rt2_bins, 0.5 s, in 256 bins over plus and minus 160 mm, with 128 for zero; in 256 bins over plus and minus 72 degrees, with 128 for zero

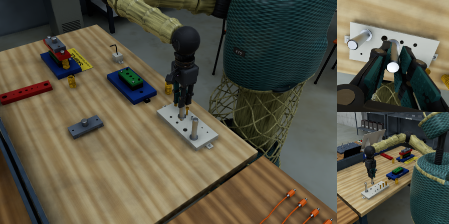R 591 61 975, 0 0 -100, -16 -99 0, 17. Base. Camera 1161 624 1632, -50 -56 -67, -75 66 1

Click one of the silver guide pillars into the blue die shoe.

0 123 32 138 128 128 128 255 128 128 128
